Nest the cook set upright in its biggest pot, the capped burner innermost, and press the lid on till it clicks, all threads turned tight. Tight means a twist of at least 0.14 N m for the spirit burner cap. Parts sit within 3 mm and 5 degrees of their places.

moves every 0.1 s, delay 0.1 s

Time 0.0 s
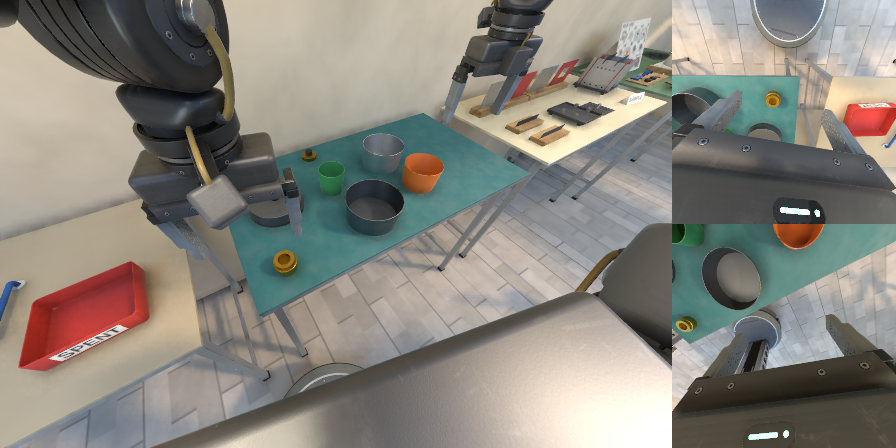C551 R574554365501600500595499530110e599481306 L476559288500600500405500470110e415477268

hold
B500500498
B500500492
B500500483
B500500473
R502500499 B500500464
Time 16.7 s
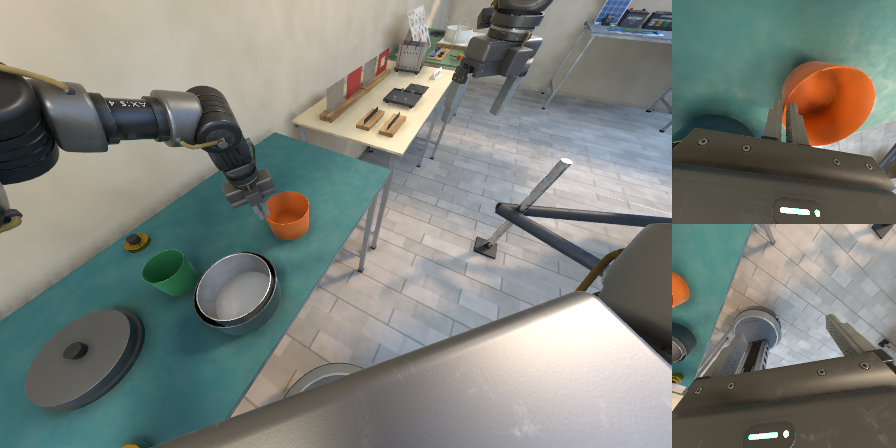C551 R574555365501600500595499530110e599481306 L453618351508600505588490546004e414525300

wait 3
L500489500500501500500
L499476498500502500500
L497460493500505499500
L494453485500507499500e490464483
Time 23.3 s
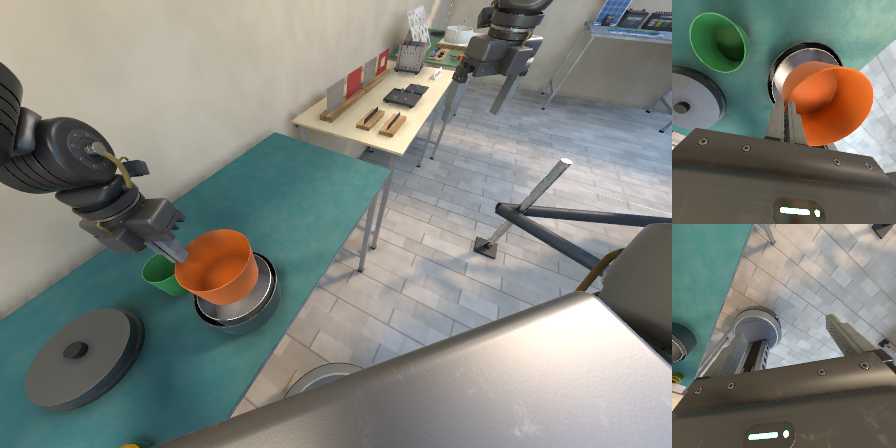C551 R574554365501600500595499530110e599481306 L431590299509600501600491499003e378499263

hold
hold
hold
L500511501
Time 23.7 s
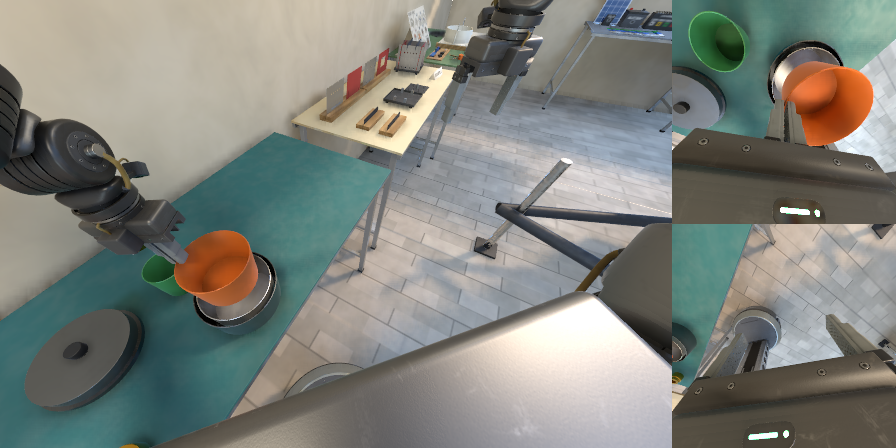C551 R574554365501600500595499530110e599481306 L431590299509600500600491499003e378499263

L500523501499500499500
L500535500
L500539500
L500540500e499524518
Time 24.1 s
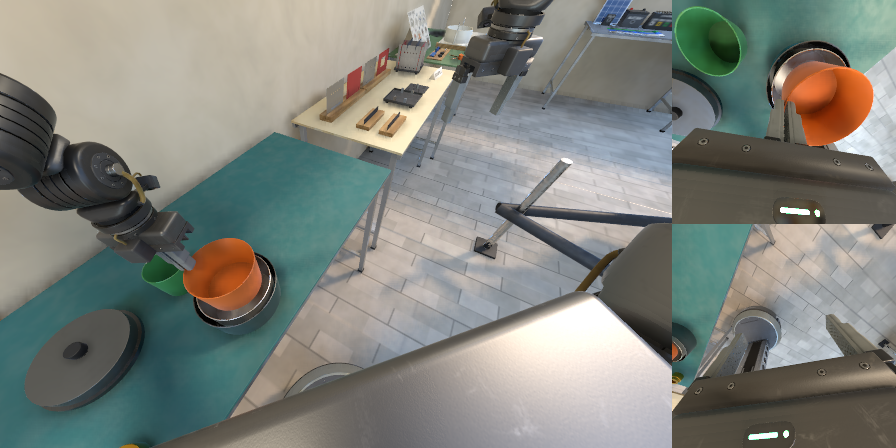C551 R574554365501600500595499530110e599481306 L431599299510599499599490499003e377504266

L500538500e500523516
L500531500
L500523500
L500514500
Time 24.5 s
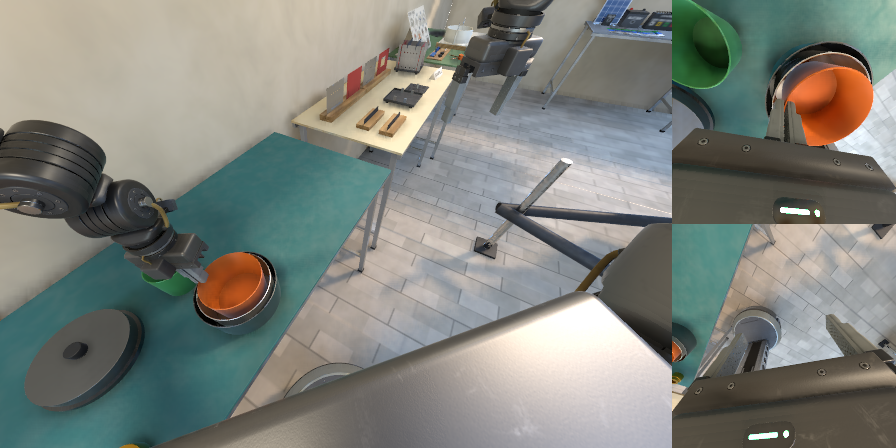C551 R574554365501600500595499530110e599481306 L431612299510599499599490499003e377513272

L500508499
L500504499
hold
hold
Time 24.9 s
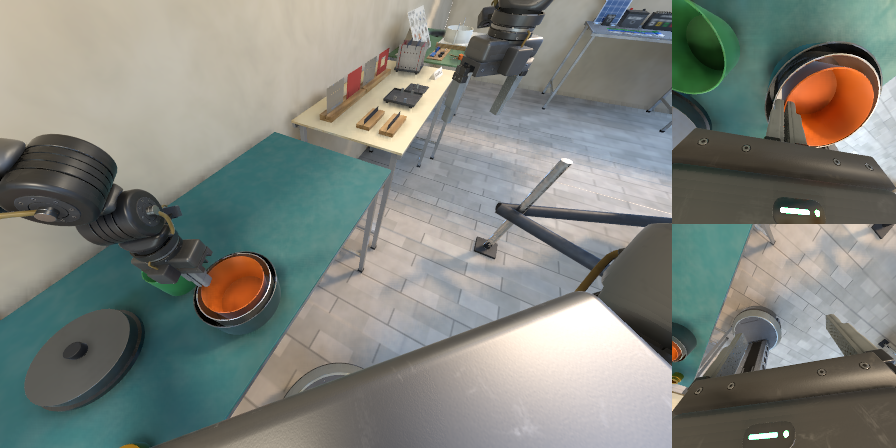C551 R574554365501600500595499530110e599481306 L431616299510599500599490499003e377516274

L500500500500500500510
L500500500500500500505
hold
L500500500
hold
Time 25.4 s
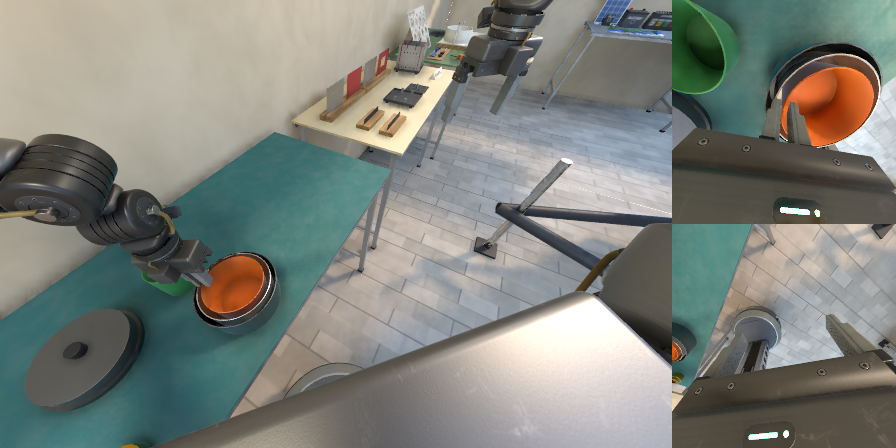C551 R574554365501600500595499530110e599481306 L431616299510599499599490499007e377516274

hold
L500498500
L499490500
L496483502500500501540
L485481506501500502540
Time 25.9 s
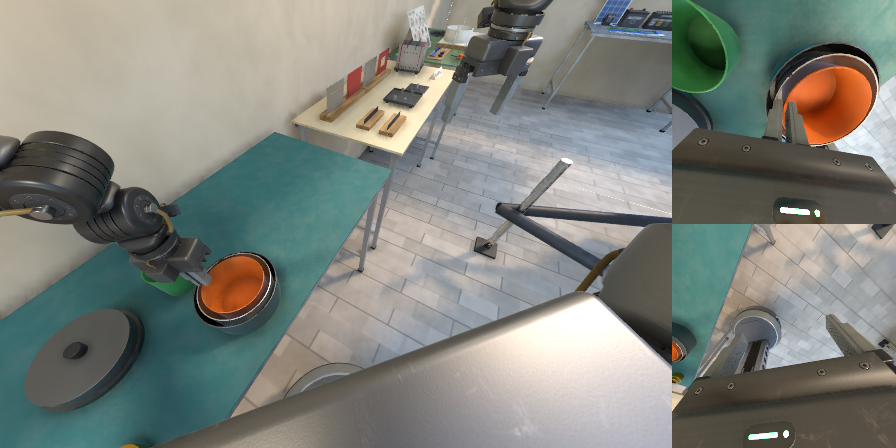C551 R574554365501600500595499530110e599481305 L431614299510599499599490499007e377516274

L472486511500500503540
L458492516500500504540
L451498519500500505540e489498486
L449500520500500505540e489502488
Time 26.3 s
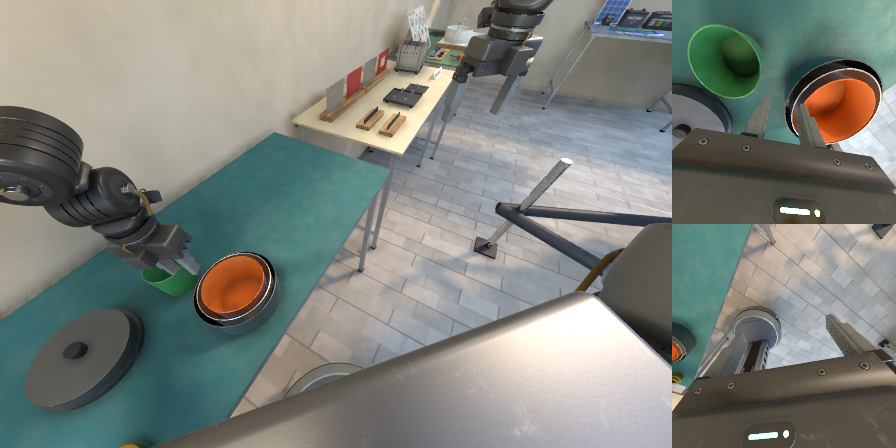C551 R574554365501600500595499530110e599481306 L418609305505600500600495499051e373512267

L455501517500500505540e488510492
L465502513500500504540
L476502509501500503530
L487501505
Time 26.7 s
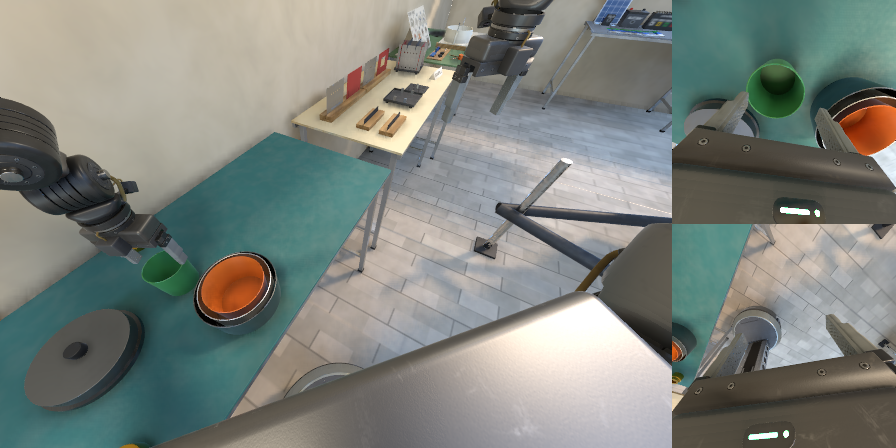C551 R574554365501600500595499530110e599481306 L404609310501600500600499499101e370515265

hold
hold
hold
hold
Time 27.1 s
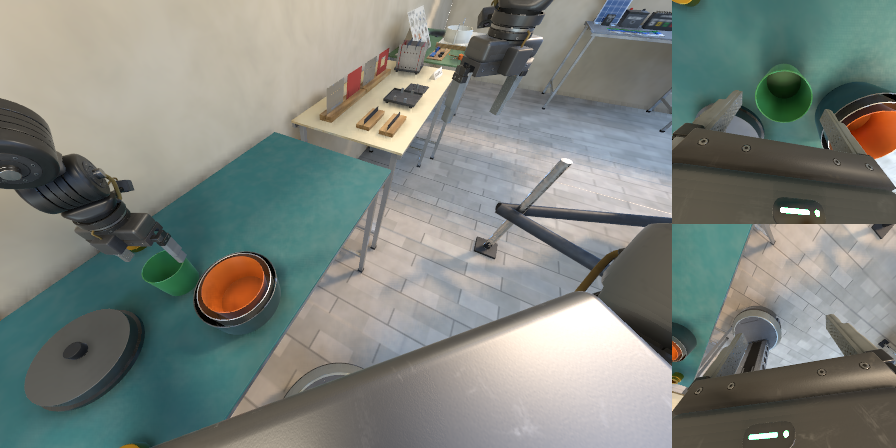C551 R574554365501600500595499530110e599481306 L402609311500600500600500499110e369515265

L500510499
L501519498
L501524497
L500520499
